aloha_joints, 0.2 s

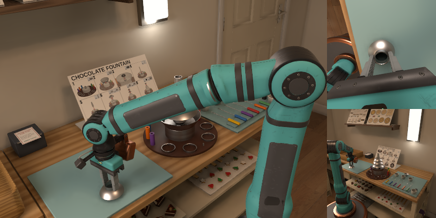R joints -25 -9 122 0 66 116, 493 206 50, 0 0 -100, 100 0 0, 39. Camera -136 676 729, 56 -69 -47, -79 -61 -5
[-0.444, -0.148, 2.134, -0.001, 1.157, 2.017, 0.35]

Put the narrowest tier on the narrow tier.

[-0.414, -0.181, 2.080, -0.001, 1.244, 1.986, 0.27]
